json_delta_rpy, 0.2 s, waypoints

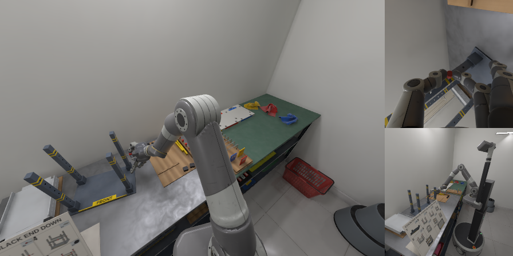R 636 393 151, 49 70 -51, -63 -12 -77, 9, tips 0 -15 175, 30 99 175, 0 17 177, -30 108 170. Base. Camera 23 137 806, 75 -17 -64, -22 -97 0

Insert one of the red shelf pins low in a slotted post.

{"arm": {"position": {"x": -3.4, "y": 17.0, "z": -0.5}, "rotation": {"roll": -0.1, "pitch": 0.0, "yaw": -0.1}, "grip": 0.00, "thumb": {"thumb_x": 0.0, "thumb_y": -1.1, "thumb_z": 0.0}, "index": {"index_x": 0.0, "index_y": -0.2, "index_z": 0.1}, "middle": {"middle_x": 0.0, "middle_y": 1.1, "middle_z": 0.1}, "ring": {"ring_x": 0.0, "ring_y": 0.7, "ring_z": -0.6}}, "base": {"forward": 0.2, "left": 0.0, "turn_left": 0.0}}
